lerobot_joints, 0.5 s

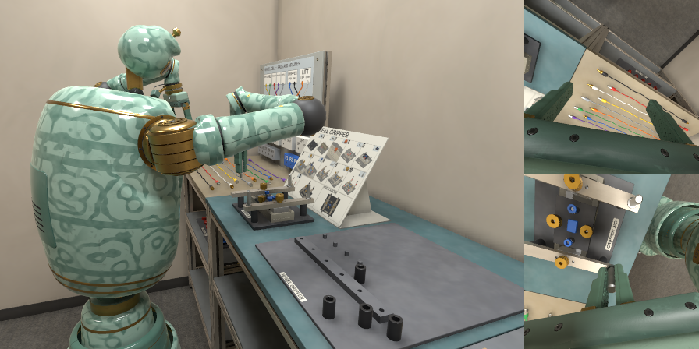R joints 111 21 -85 112 -117 116 134, 403 -39 156, -1 -1 -100, -99 -17 1, 11. L joints 155 69 -107 128 157 -123 101, 378 299 273, 21 0 -98, -1 100 0, 110. Torso joints 254. Base. Camera -214 -864 388, 63 74 -24, 76 -65 0
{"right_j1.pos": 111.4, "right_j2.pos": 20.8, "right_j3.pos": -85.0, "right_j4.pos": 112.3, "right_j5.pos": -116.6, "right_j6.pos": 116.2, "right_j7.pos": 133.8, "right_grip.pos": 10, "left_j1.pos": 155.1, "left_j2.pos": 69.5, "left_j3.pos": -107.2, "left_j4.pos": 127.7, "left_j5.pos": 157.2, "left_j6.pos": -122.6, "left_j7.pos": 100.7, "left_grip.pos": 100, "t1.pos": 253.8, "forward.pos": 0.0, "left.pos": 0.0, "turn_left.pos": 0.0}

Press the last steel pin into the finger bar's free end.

{"right_j1.pos": 105.6, "right_j2.pos": 13.5, "right_j3.pos": -88.5, "right_j4.pos": 107.0, "right_j5.pos": -121.4, "right_j6.pos": 111.0, "right_j7.pos": 137.6, "right_grip.pos": 0, "left_j1.pos": 155.1, "left_j2.pos": 69.6, "left_j3.pos": -107.1, "left_j4.pos": 127.7, "left_j5.pos": 157.2, "left_j6.pos": -122.6, "left_j7.pos": 100.6, "left_grip.pos": 100, "t1.pos": 253.7, "forward.pos": 0.0, "left.pos": 0.1, "turn_left.pos": 0.0}
